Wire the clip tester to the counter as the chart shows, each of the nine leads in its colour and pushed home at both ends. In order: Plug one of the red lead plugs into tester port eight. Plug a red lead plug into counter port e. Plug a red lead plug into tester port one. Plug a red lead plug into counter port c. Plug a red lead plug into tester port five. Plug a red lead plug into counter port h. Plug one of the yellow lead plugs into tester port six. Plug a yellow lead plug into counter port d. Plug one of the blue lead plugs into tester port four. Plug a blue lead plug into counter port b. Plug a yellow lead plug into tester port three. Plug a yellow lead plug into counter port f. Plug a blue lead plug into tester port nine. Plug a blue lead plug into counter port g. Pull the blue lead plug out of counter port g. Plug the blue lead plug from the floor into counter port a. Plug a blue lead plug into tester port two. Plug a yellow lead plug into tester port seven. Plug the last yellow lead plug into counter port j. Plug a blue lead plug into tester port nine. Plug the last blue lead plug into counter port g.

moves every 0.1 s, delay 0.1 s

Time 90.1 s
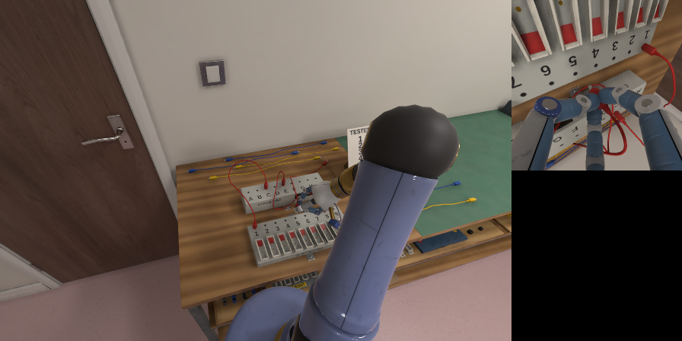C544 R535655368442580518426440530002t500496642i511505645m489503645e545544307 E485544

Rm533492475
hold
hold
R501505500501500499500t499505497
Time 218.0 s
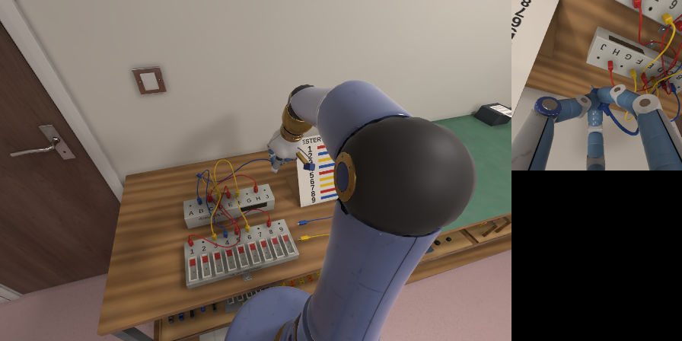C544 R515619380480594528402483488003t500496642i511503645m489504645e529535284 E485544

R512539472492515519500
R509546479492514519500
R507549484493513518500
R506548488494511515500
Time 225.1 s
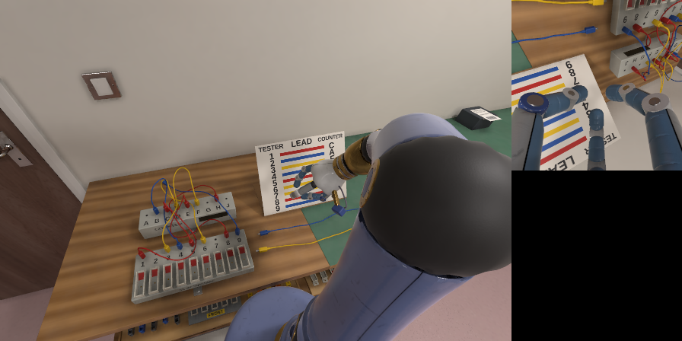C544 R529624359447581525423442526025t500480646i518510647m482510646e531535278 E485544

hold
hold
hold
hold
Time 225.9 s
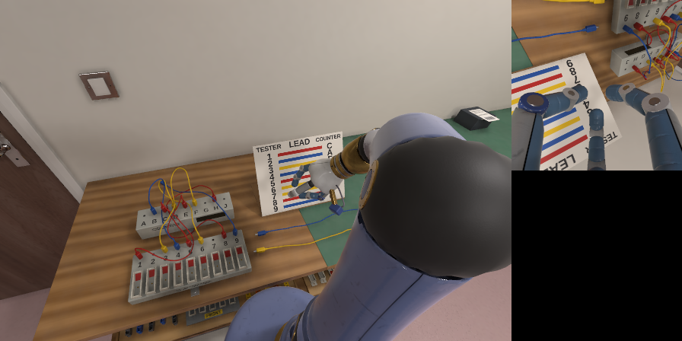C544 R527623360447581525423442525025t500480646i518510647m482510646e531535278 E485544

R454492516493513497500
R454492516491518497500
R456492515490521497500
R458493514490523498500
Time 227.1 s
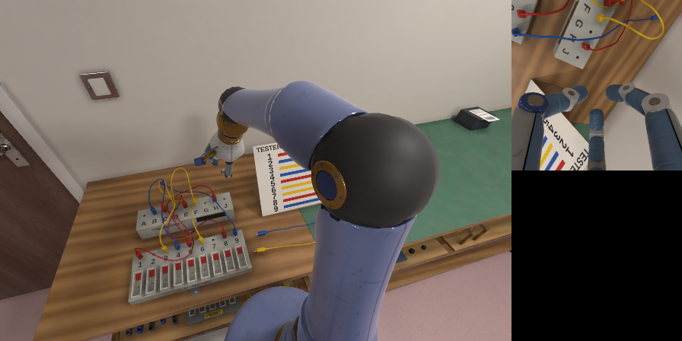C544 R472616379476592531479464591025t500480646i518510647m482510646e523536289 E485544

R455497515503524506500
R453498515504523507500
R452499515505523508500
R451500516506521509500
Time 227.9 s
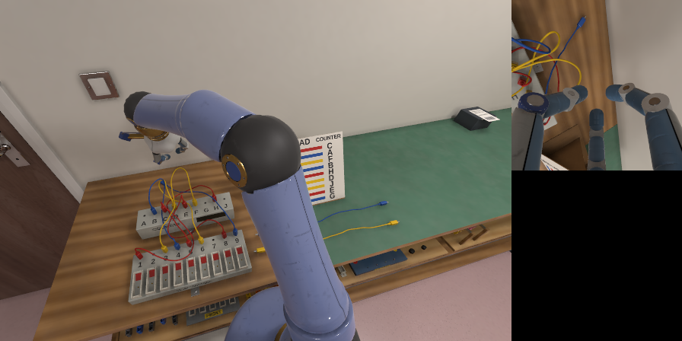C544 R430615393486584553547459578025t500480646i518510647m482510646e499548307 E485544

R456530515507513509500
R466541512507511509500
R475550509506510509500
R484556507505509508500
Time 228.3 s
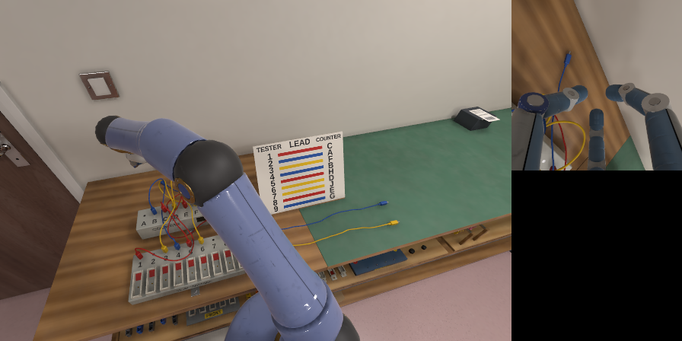C544 R411627399488577563567460562025t500480646i518510647m482510646e482561311 E485544

R489559506505507506500
R493555507504505505500e477528501
R495548509503504504500e482528503
R497539511502503503500
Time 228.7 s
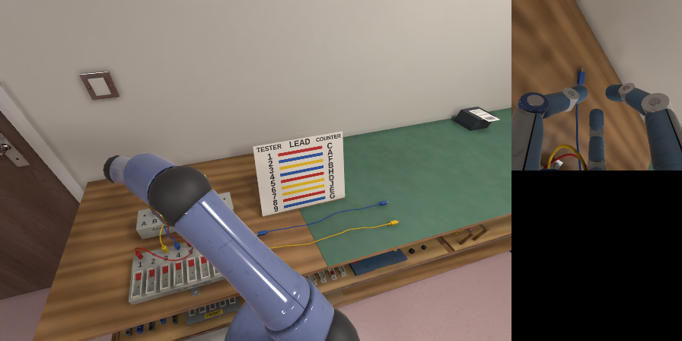C544 R404651402488571569577463552025t500480646i518510647m482510646e470574312 E485544

R499529511
R501515508
hold
hold
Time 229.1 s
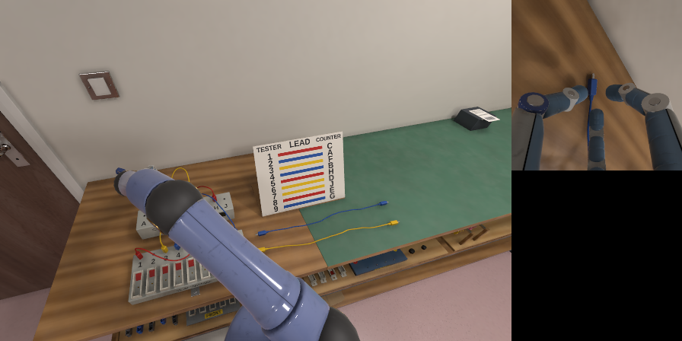C544 R402663406488570571579464549025t500480646i518510647m482510646e465583314 E485544

R501500500
hold
hold
R503493502491505505500t500498500i502501500m499501500
R504486505482510510500
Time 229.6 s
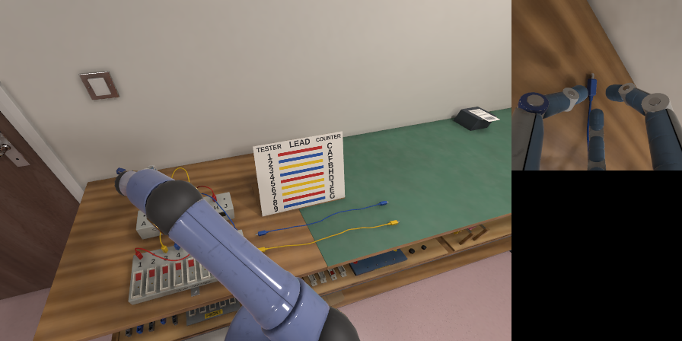C544 R402664406488569571579464549025t500480646i518510647m482510646e465583314 E485544

R505483506479512513500
R504486504479513514500
R505488504479514514500
R506490505480515515500
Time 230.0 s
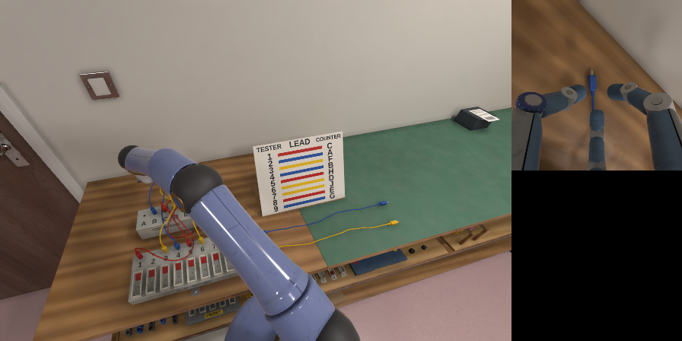C544 R404658407485585551591492540029t500478646i520511647m481511646e474583325 E485544

R507492506482515517500
R509496506483516517500
R509502505484516518500
R507507504485515520500
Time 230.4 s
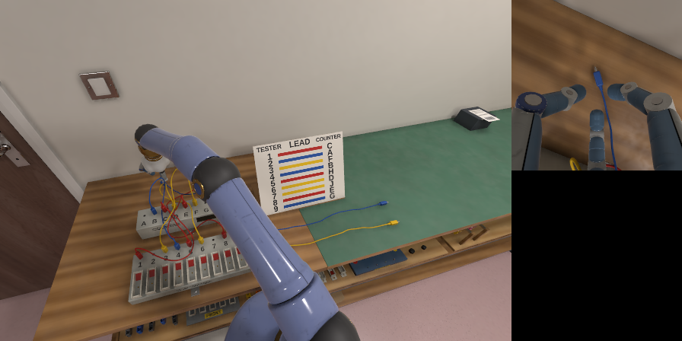C544 R407656409473591531596523516029t500478646i520511647m481511646e481586333 E485544

R507508504487515521500
R507510503489515521500
R506513502490514521500
R506514502492512520500
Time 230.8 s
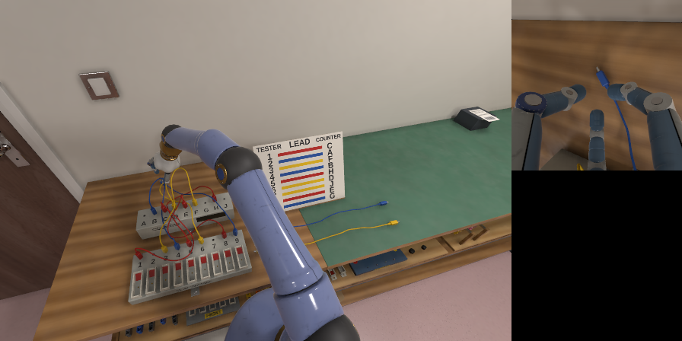C544 R409659410453585523585551487029t500478646i520511647m481511646e493584339 E485544

R504509501495507513500
hold
hold
hold
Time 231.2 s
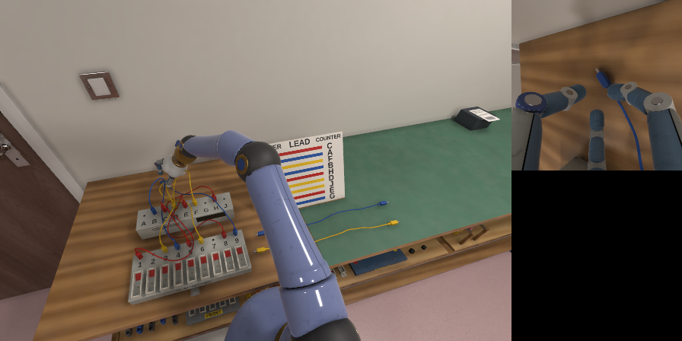C544 R410663411440577522572564473029t500478646i520511647m481511646e501584343 E485544

R493508505501496504500
R486516508502493507500
R486520509502493507500
R489518506502495506500
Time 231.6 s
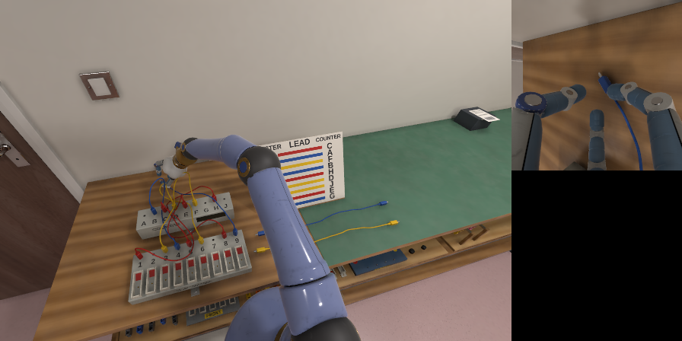C544 R407667413435573520570568478029t500478646i520511647m481511646e502591346 E485544

R494516503502497503500
R497512501501499501500
R499507500
R500502500
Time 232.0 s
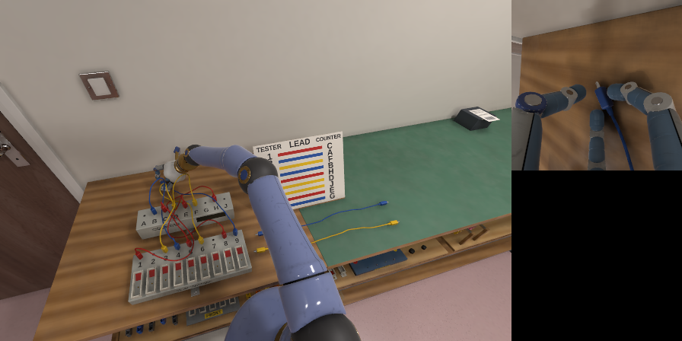C544 R404673414431570518568572483029t500478646i520511647m481511646e501600348 E485544

hold
hold
Rt500504500i495498500m504498500
hold
Rt500504500i495498500m504498500
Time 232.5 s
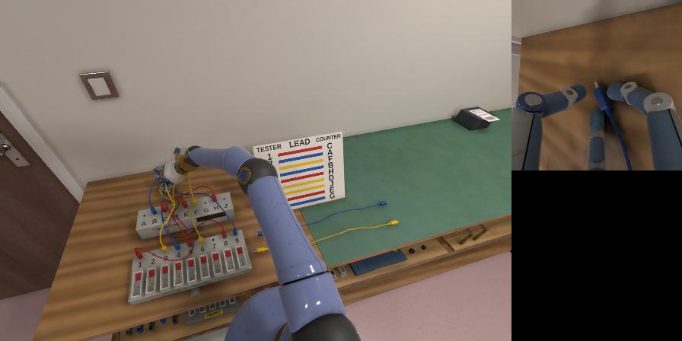C544 R404674414430570518567572483027t500478646i519511647m481511646e501601349 E485544

Rt500504500i495497500m504497500
Rt500504500i496497500m504497500
Rt500504501i495497500m504497500
Rt500504501i500500499m500501500
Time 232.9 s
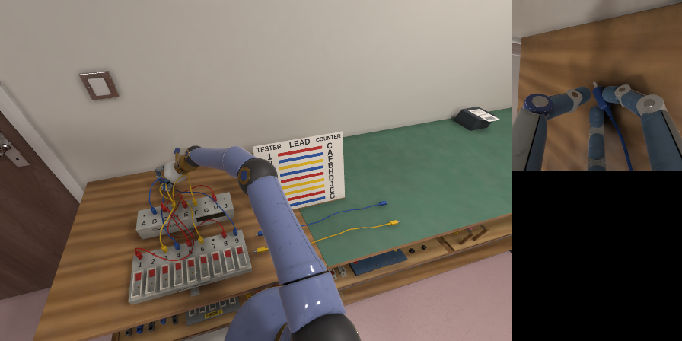C544 R404674414430570518567572483016t500484646i514508647m486508647e501601349 E485544

Rt500505500i500501499
Rt500502498i493497497m506498497
Rt500508495i484491492m515491492
Rt500515490i475486484m525486484
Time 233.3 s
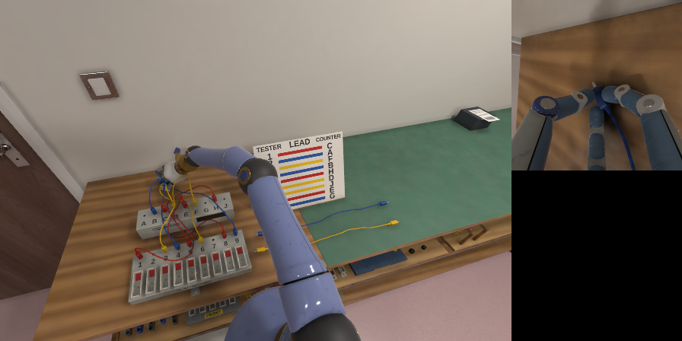C544 R404674414430570518567572483012t500489646i513507647m486508647e501601349 E485544

Rt500519488i470485477m530484478
Rt500514491i470488478
Ri470489477m529488479
Ri469489477
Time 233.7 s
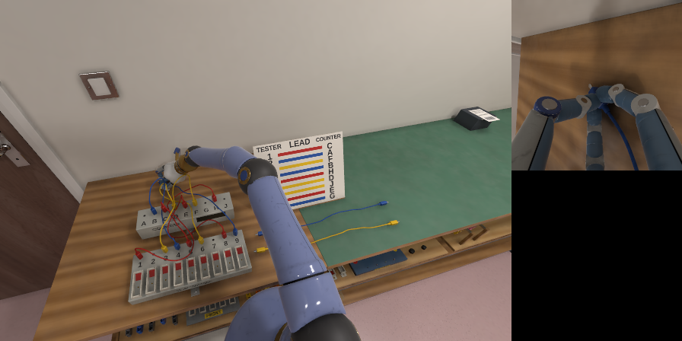C544 R404674414430570518567572483002t500496642i511501645m489503645e501601349 E485544

hold
hold
R500491500e504498501
R500481500e504491499
R500472499
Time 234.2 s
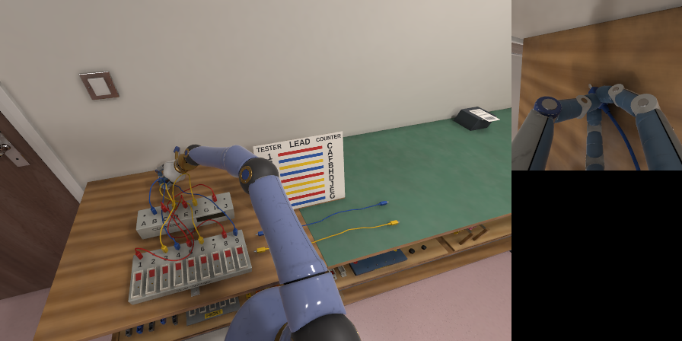C544 R404671414431570518567572483002t500496642i511501645m489503645e502600349 E485544

R500468499
R500478500t500511493i469490477m530489479
hold
hold
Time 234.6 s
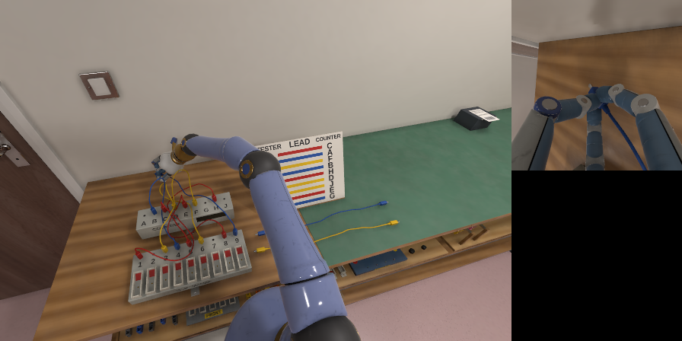C544 R404661414431570518567572483002t500496642i511501645m489503645e502594347 E485544

hold
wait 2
Ri468491476m530490478
B499503500
B498509500
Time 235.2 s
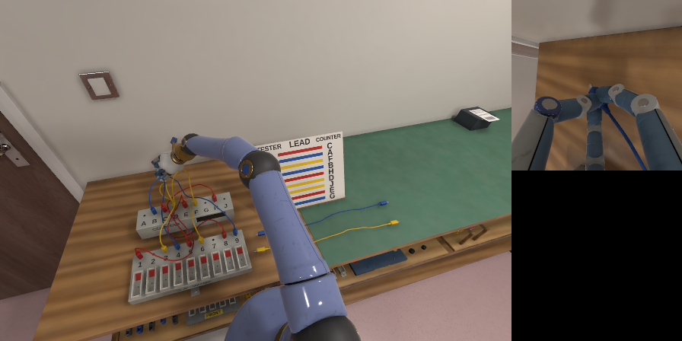C544 R404661414430570518567572483002t500496642i511501645m489503645e502594347 E485544

Rt500510494 B497516500
Ri467491476m531490478 B495522500
B494528500
B493533500
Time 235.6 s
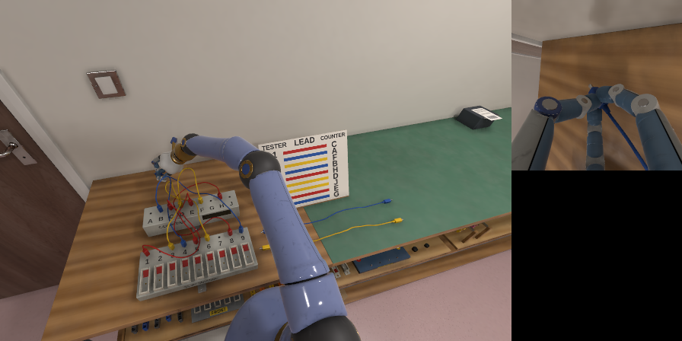C544 R404661414430570518567572482002t500496642i511501645m489503645e502594347 E485544

B492538501
Ri467491475m531489477 B491542501
Rt500509494 B491545500
B491547500
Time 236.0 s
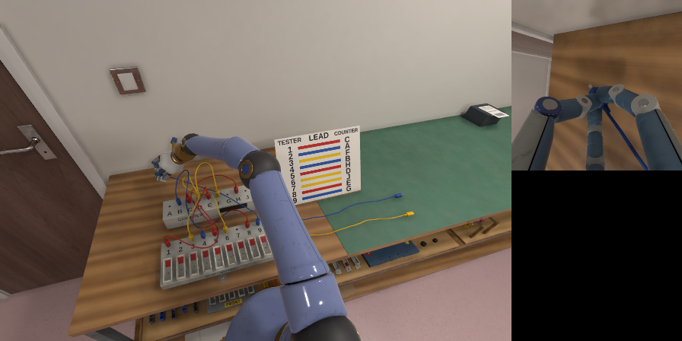C544 R404661414430570518567572483002t500497642i511502645m489503645e502594347 E485544

Ri467491476m531490478 B490547501
Rt500508495m531489477 B490548501
Rt500506497 B490547501
B491545500
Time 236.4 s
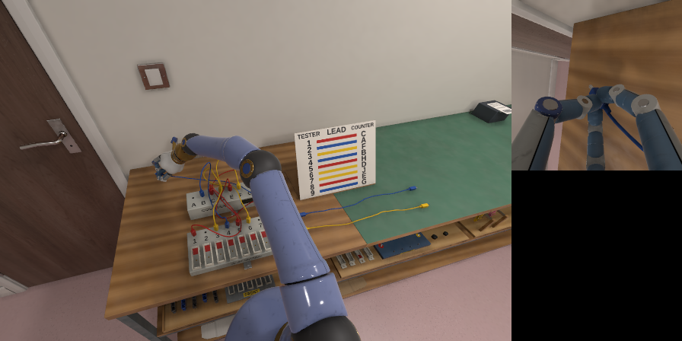C544 R404661414430570518567572483001t500497641i511502646m489504645e502594347 E485544

Ri466491474 B491542500
Ri467491475m531490477 B492538500
Ri467492476m530490478 B493534500
Rt500505497 B494528500
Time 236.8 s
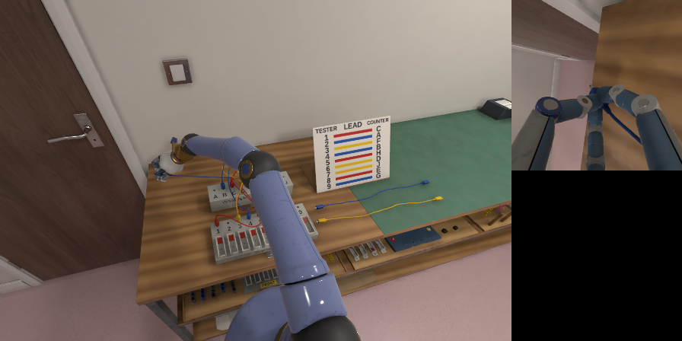C544 R404661414431570518568572483001t500497641i511502646m489504645e502594347 E485544

B495522500
Rt500504498i467493476m529488479 B496516501
B498510501
Ri466494476
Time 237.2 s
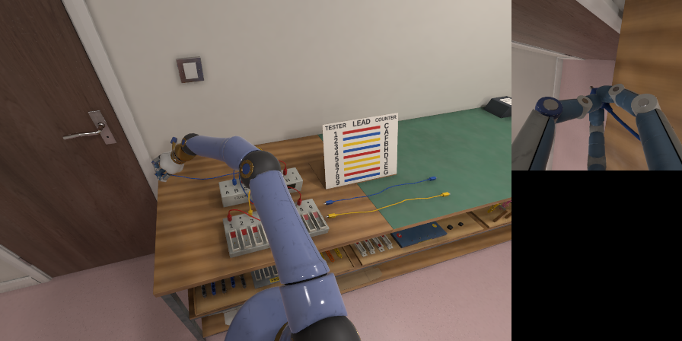C544 R404661414431570518568572483001t500498641i512501646m490506645e503594347 E485544

R502499501t501504498
Rt501503498
Rt501503498m528488479
Ri466495476
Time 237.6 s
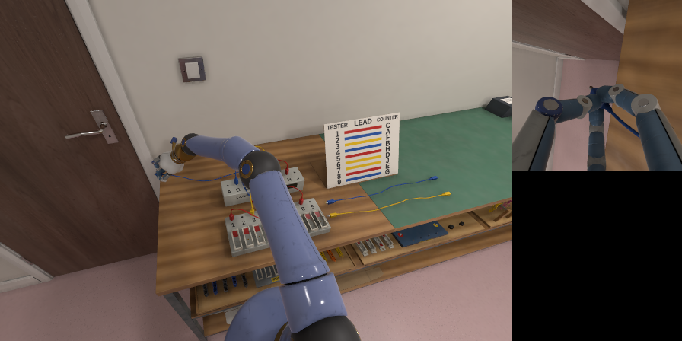C544 R404661414430570518567572483001t500497641i512501646m490506645e502594347 E485544

Rt501503498i465494474m530487477
Rt501504498i464493472m531486475
Rt501504498
Rt501504498i464494473m531487476
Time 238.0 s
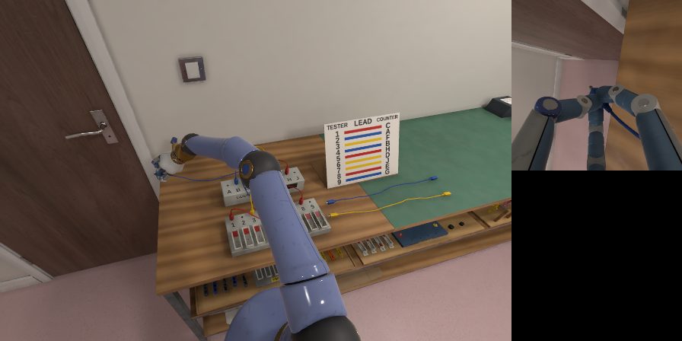C544 R404661414430570518567572483001t500497641i511501645m489505645e502594347 E485544

Rt501504498
Rt501504498
Rt501504498
Rt501503499
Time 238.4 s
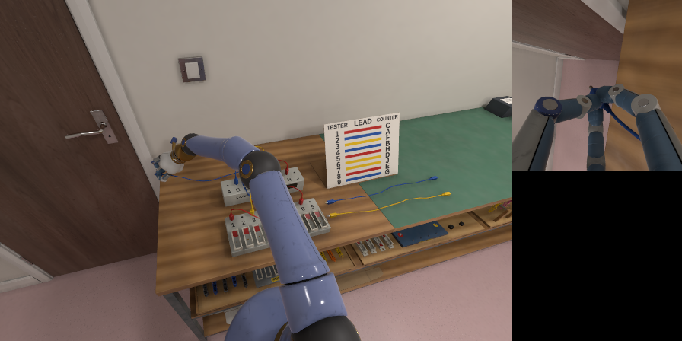C544 R404661414430570518567572483001t500497641i511501645m489505645e502594347 E485544

R504497500t501503499i463495473m530487476
R516487499500499499500t501503499
R529477499502497497500t501503499i464495473m530487477
R537470500505493491500t501503499i464495474m530488477
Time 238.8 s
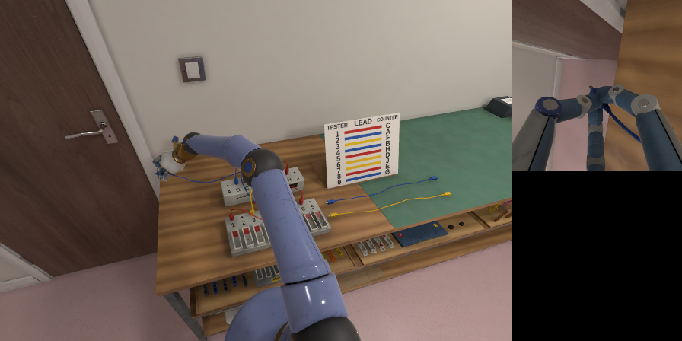C544 R407659414431570518568571483002t500497642i511502645m489504645e505591347 E485544

R539469500506488485500t501502499
R538469499507484483500t501502499i465495474m530489478
R536470499508482482500t501501500
R534472500508481482500t501501500i465495475
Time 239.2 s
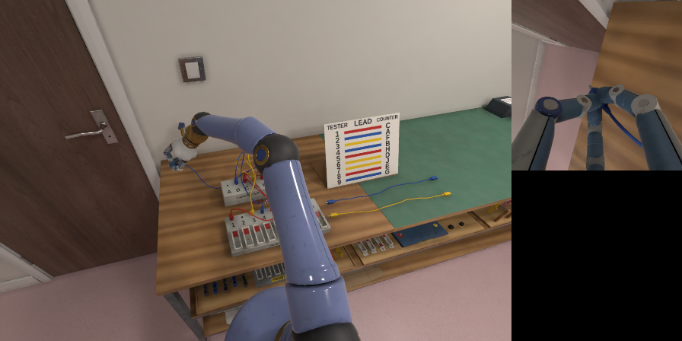C544 R423646414441580514581559501002t500497642i511502645m488504645e511579343 E485544

R532473500507480483500t501501500
R531474500506479484500t501501500
R530475500506478484500t501501500m530490478
R530477500506477485500t501501500
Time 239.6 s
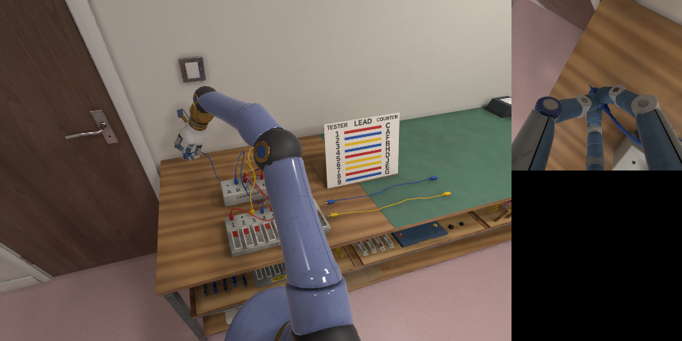C544 R438634414458590510587537532002t500496642i511502645m488503645e510574340 E485544

R530477500506476487500t501501500i466495475
R530478499506475488500t501500500
R530481499506475489500t501500500
R531482499505474490500t501500500m530491478
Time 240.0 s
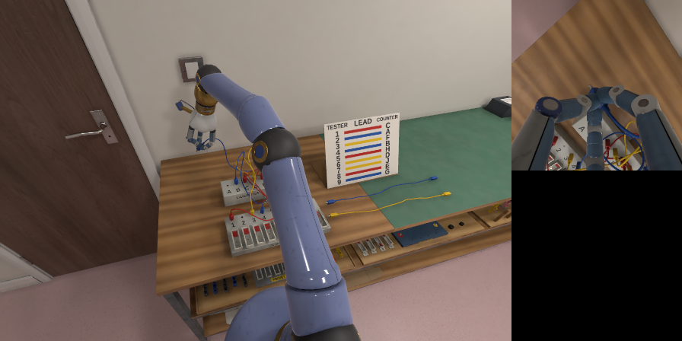C544 R451625413473596507575516565002t500496642i511502645m488503645e510573339 E485544

R533484499505474491500t501501500i465495475m532490477
R534487499505474492500t501501500i465494474m532490476e517491497
R535489498505474494500t501501500
R535491499506474496500t501501500m531490477
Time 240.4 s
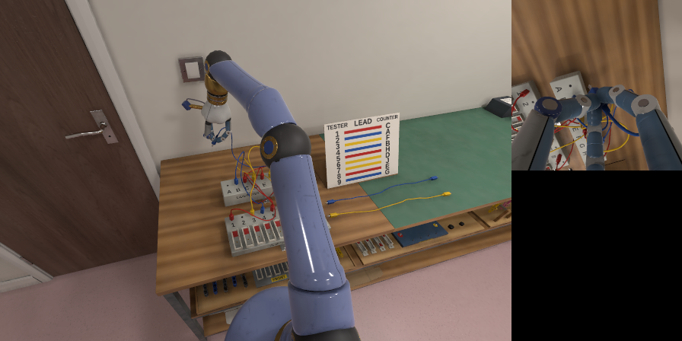C544 R466618413483598507545502589002t500496642i511502645m489503645e515570338 E485544

R535492498506473496500t501501500
R536495498507474497500t501500500m531491477
R537498499507474499500t501500500
R538499498508474500500t501500501
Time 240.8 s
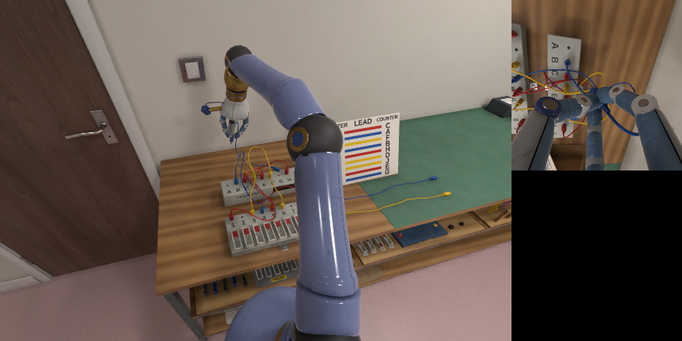C544 R481615413484598511506490599002t500496642i511502645m488503645e528562333 E485544

R538500498509475500500t501501500i464494473m533490475
R539501498510475501500t501501500e537491483
R540504498510475502500t501500500m532491476e540495483
R540509498511477502500t501500501m532491477e540497483
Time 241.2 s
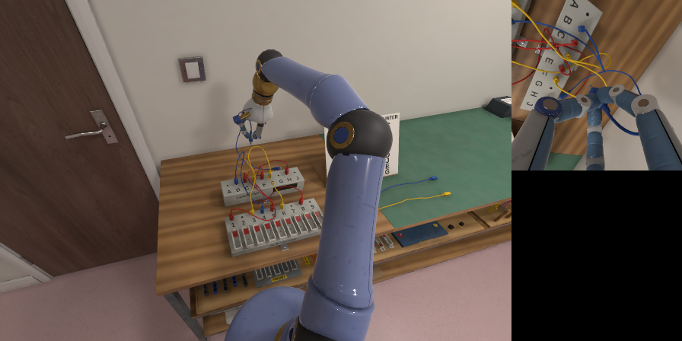C544 R498615412478596517469476592002t500496642i511502645m489503645e543556326 E485544

R537514499512478503500t501500501i465494474e539501483
R535522499513478504500t501500501e540507485
R531529499513480504500t501499501m532492477e541513488
R524537498514482504500t501499501i466494475m531492478
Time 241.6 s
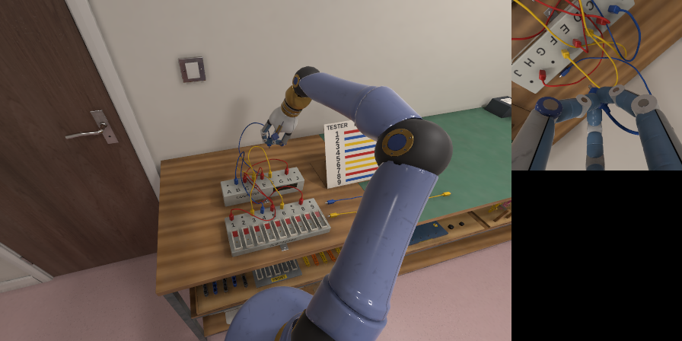C544 R514621412466591526442458570002t500496642i511502645m489503645e560557318 E485544

R517543498513483504500
R513543499511487503500t501499501i466494476m531493479
R509540500508492502500t501499501
R505533499504496501500t501499501i467495476
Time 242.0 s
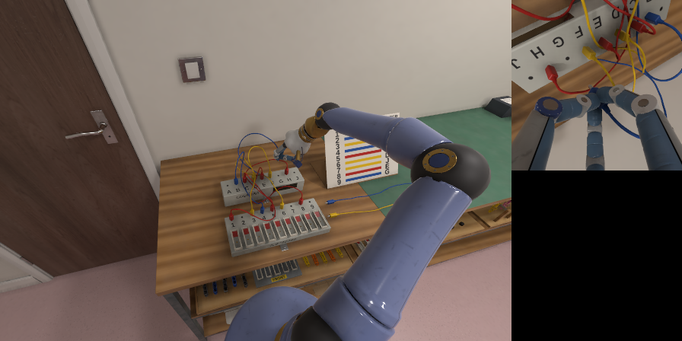C544 R522639412454583533430444545002t500496643i511502645m489504645e576567316 E485544

R502524499t501499501
R500512500t501499501
Rt501499501m531493479
Rt500511492i473489481m526488482
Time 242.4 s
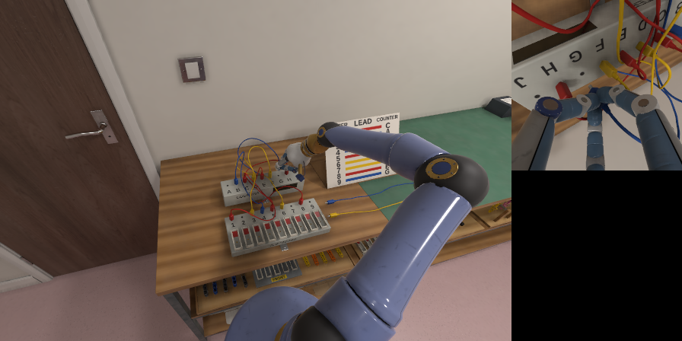C544 R524650412452581534429442540002t500496643i511502645m489504645e580572317 E485544

hold
R500501499t500511493i472489481
R501506498499500502500t500512492i470488478m528487480
R502510497499500503500m529487479
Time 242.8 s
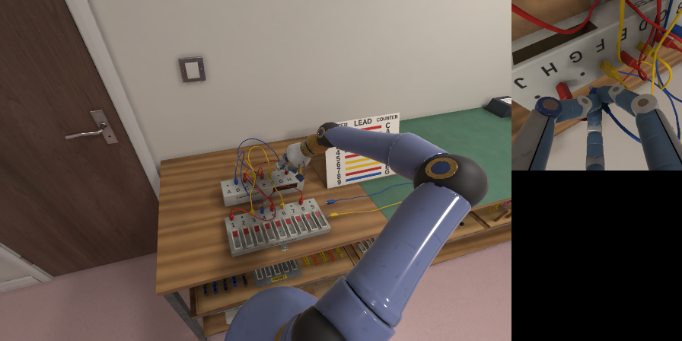C544 R524650412452581534429442540001t500497641i511501646m489503645e580572318 E485544

R502511498499500503500
R501509499m528487480
R500507501i470488478
R499505502
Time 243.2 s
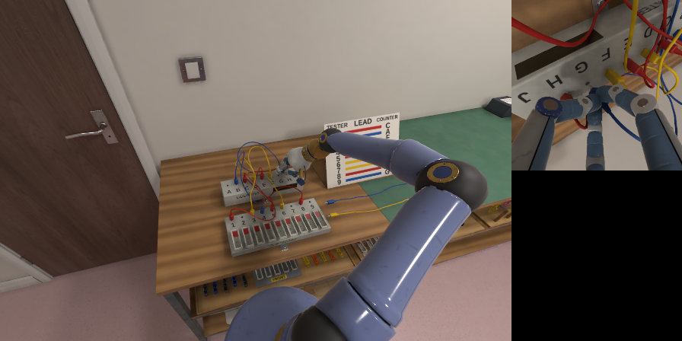C544 R524654411449580533432440541001t500497641i512501646m489503645e583576318 E485544

R499504501
R500504500
hold
hold
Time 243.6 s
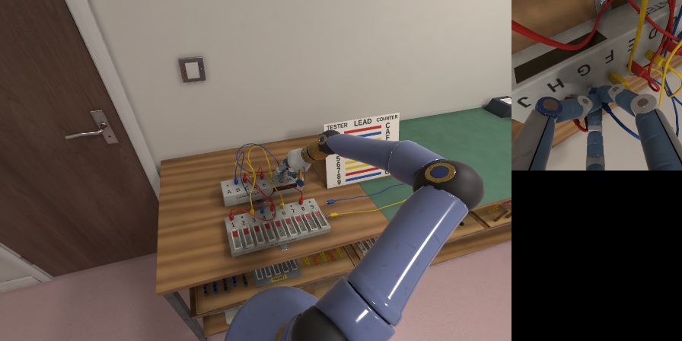C544 R524656412450580533431440541001t500498641i512501646m489504645e583577319 E485544

R500504500
R500507500
R500509500
R500510501
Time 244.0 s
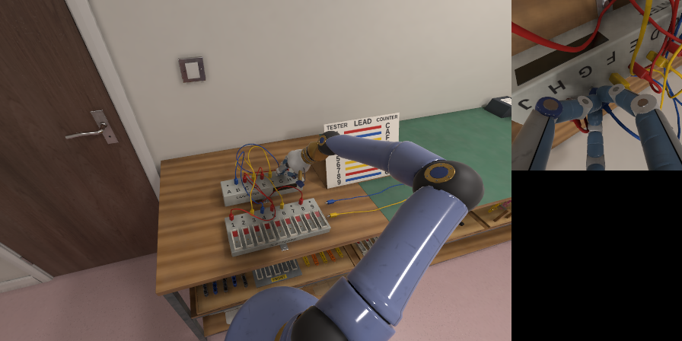C544 R524657412449580533431440541001t500498641i512502646m489504645e583577319 E485544

hold
hold
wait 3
R499503500t500508495i473488481m525488482
R499501500t500498500i485495491m513494492
